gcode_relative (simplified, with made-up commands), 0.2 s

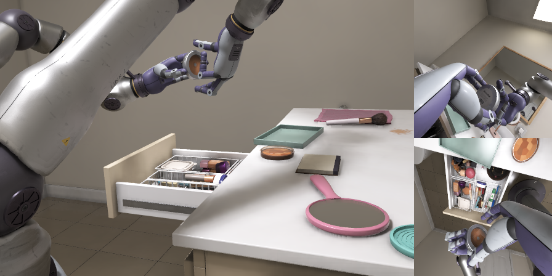R 619 -17 375, 8 99 -13, -6 -12 -99, 96, tips 17 -4 137, 28 108 139, 6 108 138, -11 31 88. L 621 12 375, -7 -99 9, -94 4 -35, 64, tips 17 -10 137, 26 -91 138, 5 -91 138, -11 -28 70. Camera -147 -676 427, 74 63 -23, 64 -77 -4

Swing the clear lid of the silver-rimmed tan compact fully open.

T1 G91 G1 X0.5 Y5.7 Z-0.5 A-0.2 B-0.5 C0.2 S94.6
T1 M100 (thumb) 0.0 1.5 0.2
T1 M100 (index) 0.0 -1.5 0.1
T1 M100 (middle) 0.0 -2.3 0.0
T2 G91 G1 X0.0 Y0.0 Z0.0 A0.0 B0.0 C0.0 S49.2
